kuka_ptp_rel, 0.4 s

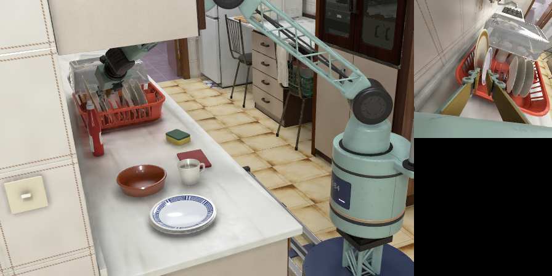R joints 26 46 78 -69 44 -83, 894 -661 178, 13 -78 -61, -97 -22 7, 20. Torso joints 16. Camera 1141 1347 814, -30 -86 -41, -93 35 -6

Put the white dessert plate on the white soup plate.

PTP_REL {A1 0.97, A2 1.57, A3 -1.55, A4 -0.27, A5 -0.75, A6 -0.38}
